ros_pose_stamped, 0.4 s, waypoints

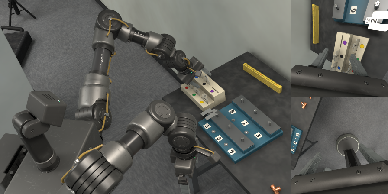R 449 89 340, 0 0 -100, 0 -100 0, 110. L 358 719 138, 43 35 -83, -62 -56 -55, 64. Camera 683 -555 1349, -32 65 -69, 95 27 -18
right_pose: {position: {x: 0.4487, y: 0.0888, z: 0.3403}, orientation: {x: 1.000, y: 0.000, z: 0.000, w: 0.001}}
right_gripper: {position: 0.1100}
left_pose: {position: {x: 0.3579, y: 0.7193, z: 0.1379}, orientation: {x: -0.874, y: 0.391, z: -0.128, w: 0.260}}
left_gripper: {position: 0.0641}

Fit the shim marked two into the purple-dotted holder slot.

right_pose: {position: {x: 0.4484, y: 0.0888, z: 0.3404}, orientation: {x: 1.000, y: 0.000, z: 0.000, w: 0.000}}
left_pose: {position: {x: 0.3631, y: 0.6979, z: 0.1327}, orientation: {x: -0.705, y: 0.665, z: -0.090, w: 0.230}}
